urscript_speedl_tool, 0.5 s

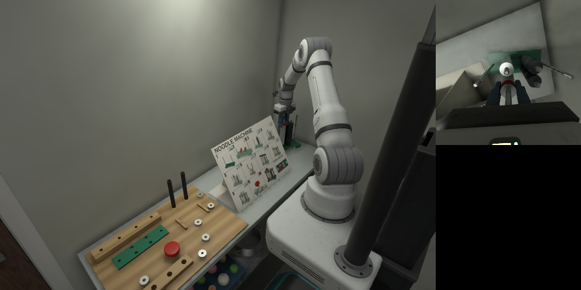R 329 629 1211, 1 100 1, 86 -1 51, 29. Base. Camera 810, -2 53 85, 100 4 0

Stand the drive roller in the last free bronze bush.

speedl(in_tool([0.004, -0.002, 0.022, 0.00, 0.00, 0.00]), a=5)
rq_move(255)
set_base([0.000, 0.000, 0.000])
